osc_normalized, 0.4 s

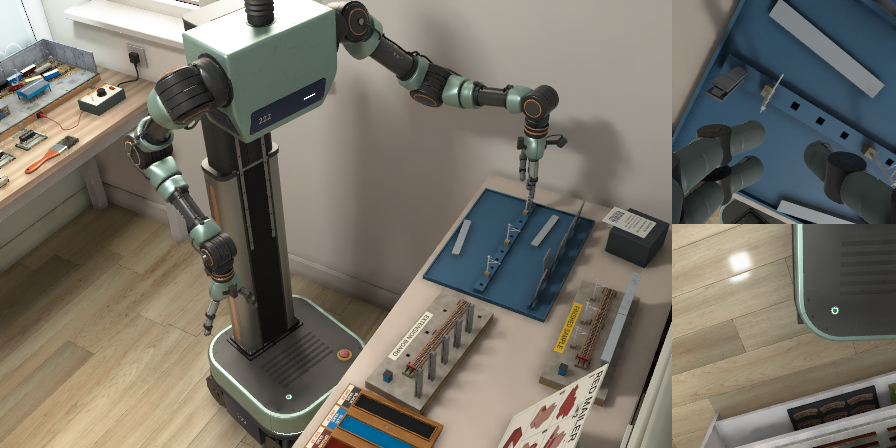R 99 -240 670, 0 0 -100, -1 100 0, 126, tips 0 -75 146, 12 74 147, -12 74 147. L 490 494 928, 1 0 -100, 70 -71 1, 22, tips 0 20 145, 12 -19 147, -12 -19 147. Base. Camera 1351 -948 2139, -58 51 -64, 68 73 -4

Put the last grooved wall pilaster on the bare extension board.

[0.000, 0.000, 0.000, 0.000, 0.000, 0.000, -1.00, 0.000, 0.000, 0.000, 0.000, 0.000, 0.000, 0.000, 0.000, 0.000, -0.100, 0.256, -0.011, 0.025, 0.012, 0.023, 0.65, 0.000, 0.000, 0.000, 0.000, 0.000, 0.000, 0.000, 0.000, 0.000, 0.000, 0.000, 0.000]
